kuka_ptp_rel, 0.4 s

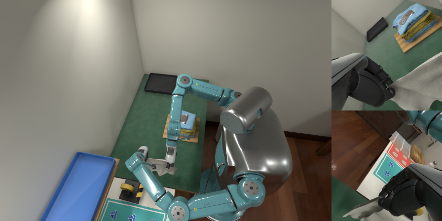R joints 110 20 -105 109 88 -40 13, 410 60 193, 1 0 -100, 20 98 0, 0, tips 16 44 122, 21 56 125, 4 55 123. L joints 82 20 -62 70 91 -76 -42, 566 45 193, 0 0 -100, -8 100 0, 0, tips 16 -43 122, 21 -56 124, 4 -55 124. Torso joints 282. Base. Camera 356 466 1195, 10 -61 -78, -99 -9 -5

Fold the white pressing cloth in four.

R: PTP_REL {A1 -0.53, A2 -2.82, A3 0.43, A4 -2.14, A5 -0.57, A6 -0.22, A7 1.12}
L: PTP_REL {A1 -0.65, A2 2.02, A3 0.74, A4 0.93, A5 0.49, A6 -0.65, A7 -1.15}
